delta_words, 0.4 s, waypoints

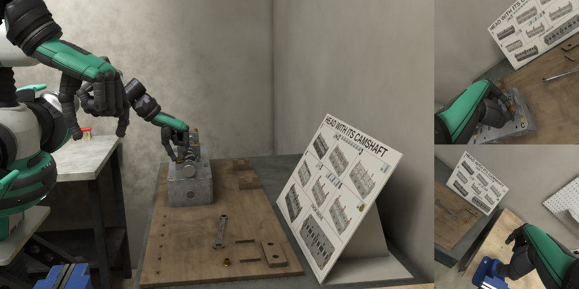R -181 126 588, 0 100 0, 100 0 7, 30, tips 15 16 125, 15 78 126, 6 44 74, -10 40 66, -22 39 59. L -125 327 1117, 4 100 1, -97 5 -22, 2, tips 15 -34 124, 16 -57 125, 7 -45 63, -10 -43 56, -22 -41 51. Base. Camera 1341, -1 26 97, 100 5 0

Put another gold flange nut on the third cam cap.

R right 0 open 1t500500500m500500500r500500500l500500500 L left 1 down 1 near 2 cw 32 close 2t502487496i502512496m500500500r500500500l500500500 B500500500
